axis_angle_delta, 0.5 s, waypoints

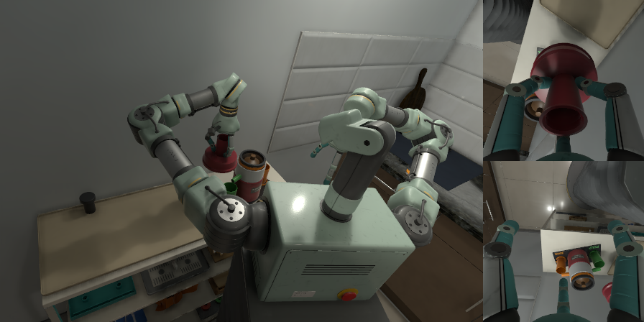R 340 -161 1147, 0 0 -100, 0 100 0, 142, tips 0 -82 147, 71 41 147, -71 41 147. L 474 196 1090, 0 0 -100, 10 99 0, 38, tips 0 28 146, 24 -14 146, -22 -13 146. Base. Camera -342 305 1672, 78 -18 -60, -10 -98 17

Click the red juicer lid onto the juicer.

right position: 0.0 -0.1 0.0
left position: 6.0 -13.5 1.2; rotation: -0.46 -0.88 0.06 0.3; gripper: 2.3; thumb: 0.0 -3.3 -1.8; index: -4.0 2.5 -3.1; middle: 3.8 2.2 -2.9
base: 0.0 0.0 0.0
